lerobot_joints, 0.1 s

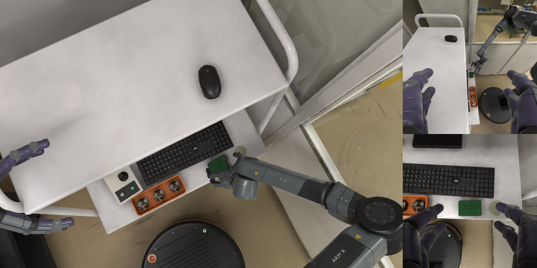R joints 49 83 -97 110 -140 32 -37, 435 -373 836, 39 2 -92, 5 -100 0, 110, tips 22 -65 176, 22 64 176, -22 64 176, -22 -65 176. L joints 72 46 -42 94 -63 92 -132, 544 48 1481, -8 -75 -66, -100 9 2, 151, tips 22 88 176, 22 -88 176, -22 -88 176, -22 88 176. Torso joints 833. Camera 384 -226 2189, 16 -9 -98, -45 -89 1
{"right_j1.pos": 49.2, "right_j2.pos": 83.4, "right_j3.pos": -96.9, "right_j4.pos": 110.5, "right_j5.pos": -140.2, "right_j6.pos": 31.7, "right_j7.pos": -36.8, "right_grip.pos": 72, "right_thumb_x.pos": 22.1, "right_thumb_y.pos": -64.5, "right_thumb_z.pos": 176.3, "right_index_x.pos": 22.1, "right_index_y.pos": 64.3, "right_index_z.pos": 176.2, "right_middle_x.pos": -22.1, "right_middle_y.pos": 64.1, "right_middle_z.pos": 176.1, "right_ring_x.pos": -22.1, "right_ring_y.pos": -64.6, "right_ring_z.pos": 176.3, "left_j1.pos": 71.9, "left_j2.pos": 45.7, "left_j3.pos": -42.1, "left_j4.pos": 94.4, "left_j5.pos": -63.1, "left_j6.pos": 92.0, "left_j7.pos": -131.5, "left_grip.pos": 100, "left_thumb_x.pos": 22.1, "left_thumb_y.pos": 87.6, "left_thumb_z.pos": 175.9, "left_index_x.pos": 22.1, "left_index_y.pos": -87.7, "left_index_z.pos": 175.8, "left_middle_x.pos": -22.1, "left_middle_y.pos": -87.7, "left_middle_z.pos": 175.8, "left_ring_x.pos": -22.1, "left_ring_y.pos": 87.7, "left_ring_z.pos": 175.8, "t1.pos": 832.9}

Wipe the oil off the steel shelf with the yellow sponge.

{"right_j1.pos": 51.1, "right_j2.pos": 79.3, "right_j3.pos": -101.5, "right_j4.pos": 106.8, "right_j5.pos": -144.8, "right_j6.pos": 30.3, "right_j7.pos": -31.6, "right_grip.pos": 72, "right_thumb_x.pos": 22.1, "right_thumb_y.pos": -64.7, "right_thumb_z.pos": 176.2, "right_index_x.pos": 22.1, "right_index_y.pos": 64.6, "right_index_z.pos": 176.2, "right_middle_x.pos": -22.1, "right_middle_y.pos": 64.1, "right_middle_z.pos": 176.1, "right_ring_x.pos": -22.1, "right_ring_y.pos": -64.2, "right_ring_z.pos": 176.3, "left_j1.pos": 71.8, "left_j2.pos": 45.8, "left_j3.pos": -42.1, "left_j4.pos": 94.5, "left_j5.pos": -63.0, "left_j6.pos": 92.0, "left_j7.pos": -131.5, "left_grip.pos": 100, "left_thumb_x.pos": 22.1, "left_thumb_y.pos": 87.6, "left_thumb_z.pos": 175.9, "left_index_x.pos": 22.1, "left_index_y.pos": -87.7, "left_index_z.pos": 175.8, "left_middle_x.pos": -22.1, "left_middle_y.pos": -87.7, "left_middle_z.pos": 175.8, "left_ring_x.pos": -22.1, "left_ring_y.pos": 87.7, "left_ring_z.pos": 175.8, "t1.pos": 833.1}
